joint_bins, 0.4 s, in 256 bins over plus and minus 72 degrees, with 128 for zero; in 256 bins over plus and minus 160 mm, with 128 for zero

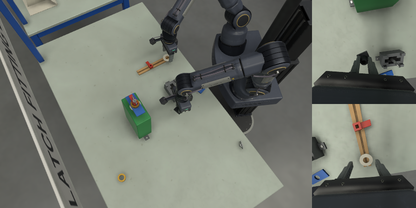R joints -8 37 20 99 -34 60 29, 451 -71 51, 0 1 -100, 29 -96 -1, 68. L joints -18 18 -24 97 -14 65 12, 446 276 118, 0 0 -100, 19 -98 0, 21. Torso joints 492. Base. Camera 612 711 1158, -5 -41 -91, -99 11 1

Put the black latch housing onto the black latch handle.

129 129 127 130 126 124 129 158 112 132 139 128 127 132 135 27 128 128 128 128
